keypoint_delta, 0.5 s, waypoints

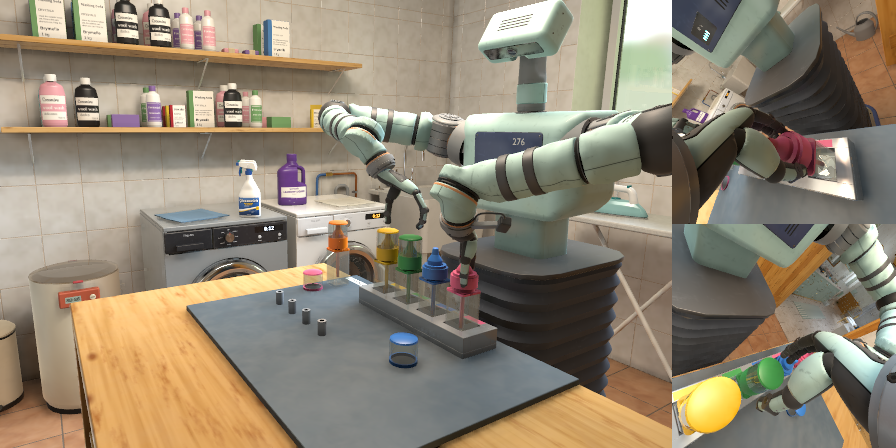R 148 199 1034, 0 100 0, 86 0 -52, 61, tips 13 2 104, 18 75 105, 4 76 106. L 244 275 882, -1 100 1, -35 0 -94, 44, tips 14 -12 105, 18 -68 105, 3 -68 105. Base. Camera 1284, 0 19 98, 100 0 0

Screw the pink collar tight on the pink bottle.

R413483579506499516492499483t500499500i500502500m500502500 L498500502475501550527501446t501471492i499521496m501512498 B500500500
